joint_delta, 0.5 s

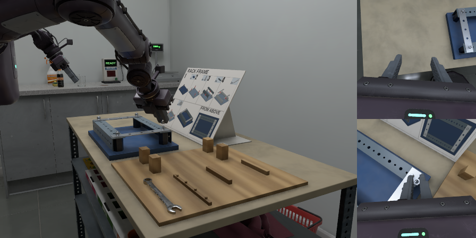R joints 106 52 -118 114 -35 -12 -71, 554 -106 112, 51 40 -77, 62 -78 1, 12. L joints 110 121 -82 133 -80 8 -87, 358 433 217, 56 -11 -82, -20 -98 0, 60. Torso joints 721. Base. Camera 169 -979 309, 44 87 -20, 89 -45 -1

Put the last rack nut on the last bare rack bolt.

R489489501502509494493497 B500500500
